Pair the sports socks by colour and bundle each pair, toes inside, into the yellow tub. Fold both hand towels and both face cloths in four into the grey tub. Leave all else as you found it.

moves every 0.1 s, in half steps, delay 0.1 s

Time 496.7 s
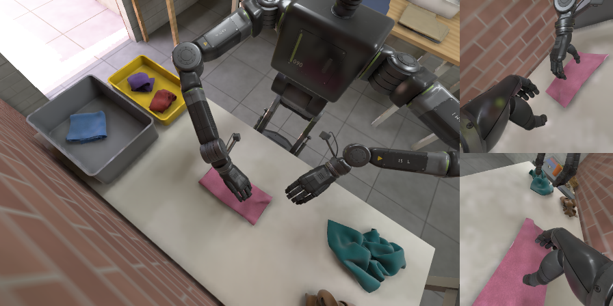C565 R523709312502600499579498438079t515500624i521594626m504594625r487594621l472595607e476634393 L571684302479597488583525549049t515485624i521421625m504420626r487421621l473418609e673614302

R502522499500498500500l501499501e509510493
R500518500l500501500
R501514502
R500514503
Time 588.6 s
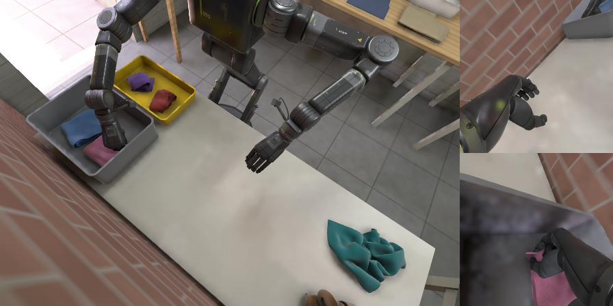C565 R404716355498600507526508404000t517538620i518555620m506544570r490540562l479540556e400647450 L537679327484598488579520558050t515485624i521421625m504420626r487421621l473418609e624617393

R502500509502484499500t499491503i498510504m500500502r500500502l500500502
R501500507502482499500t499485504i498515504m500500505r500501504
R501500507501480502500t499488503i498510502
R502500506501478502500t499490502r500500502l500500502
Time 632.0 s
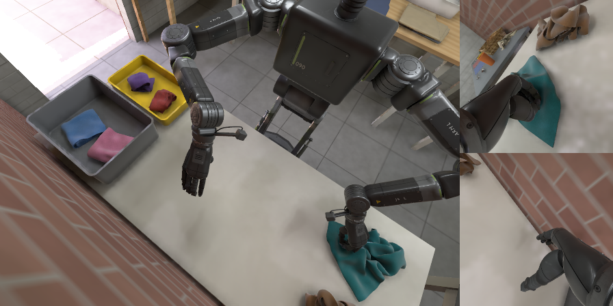C565 R491671308500600500476500403096t515488623i521605624m504606625r488607621l472604602e468628405 L622717263502600495465505593000t517451618i521441623m504437622r488439621l473434609e674623299

Li500501501
L505508496t500498501i500502501m500501502r500503501l500505500
L506508495m500501502
L506508495t500496500i500503500m500501502r499503501l500505500
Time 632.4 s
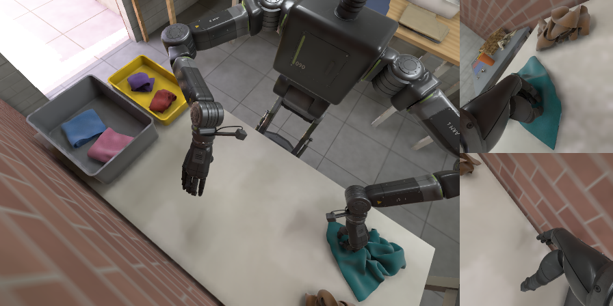C565 R491671308500600500476500403096t515488623i521605624m504606625r488607621l472604602e468628405 L623717263502600495465505593008t515465624i521443625m504441623r488442621l473439610e675622299

L505508496t500495500i500504500m500501502r499504501l500506500
L505508496t500495500i500504501m500501502r500504501l500506500
Lt500495500i500503501m500501502r500504500l500506500
Lt500493499i500505499m500501502r500504500l500506500
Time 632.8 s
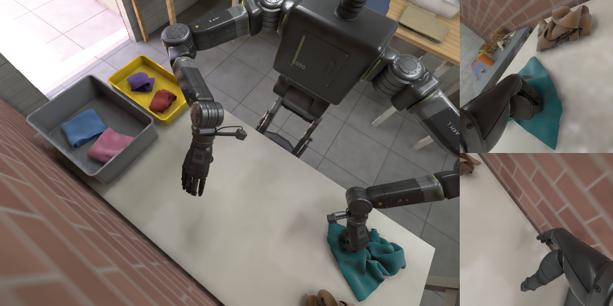C565 R491671308500600500476500403096t515488623i521605624m504606625r488607621l472604602e468628405 L623717261502600496465505593000t515461625i521448625m504446623r488449621l473445610e675622299

Lt500492499m500502502
Lm500502502
Li500501499m500498501
Lt502480493i499509497m500501499
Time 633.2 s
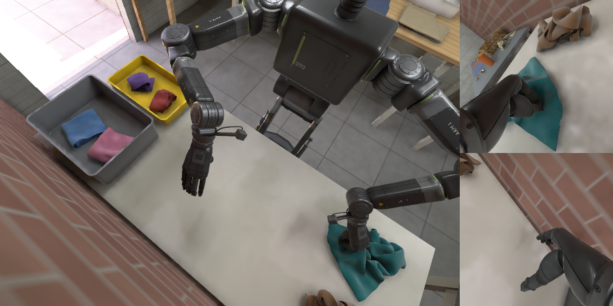C565 R491671308500600500476500403096t515488623i521605624m504606625r488607621l472604602e468628405 L623717261502600495465505593000t515461626i521451625m504449625r488453621l473451610e675622299

Lt504468485i498515493m500505497
Lt505461479i498519490m501508496
L504508502m501507497
Lt506468483
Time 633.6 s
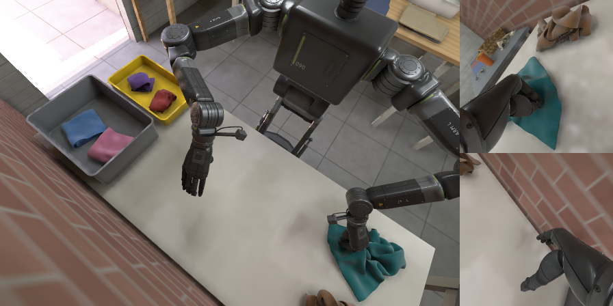C565 R491671308500600500476500403096t515488623i521605624m504606625r488607621l472604602e468628405 L623717261501600496465504594000t513453623i522451625m505451623r488454621l473451610e675622299

Lt506469483i497520490
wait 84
L504488502t506471484i497519491m500505498r500499501l500499500
L504474502t504481490i498513494m500502499r500497501l499497500
L503476503t502502499i499497500m500495501r499490501l499491500
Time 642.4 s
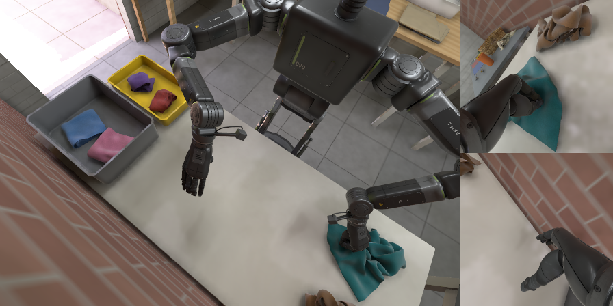C565 R491671308500600500476500403096t515488623i521605624m504606625r488607621l472604602e468628405 L623716261501600496465504593000t514452623i522450626m505450623r488453621l473451610e676622300

Lt501507501i499496500m500498501r500494500l499494500
L498494504t500514502i497491501m500493502r500491500l500493500
R498498504 L497496505t501509502i499497500m500497502r500497500l501497500
L496496508497500500500t500510501i499493500m500492501r500491500l500494500
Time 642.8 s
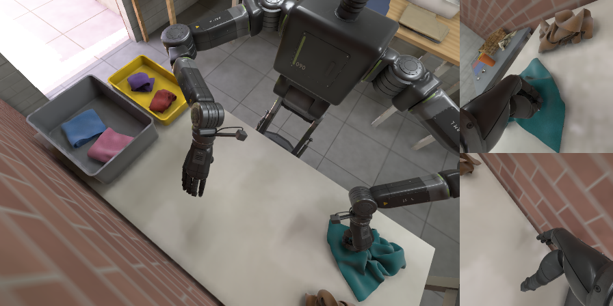C565 R491671308500600500476500403096t515488623i521605624m504606625r488607621l472604602e468628405 L624714261501600496465504593000t515457623i522446626m504447624r488445622l472444610e677621300

L499496508t500503500i499498499m500498500r500497500l500497500
L499496508t500507500i499493500m500493500r500494500l500493500
L499496508499502498500t500502500i500498500m500498500r500499500l500498500
L498496510t500507500i500493500m500494500r500494500l500494500
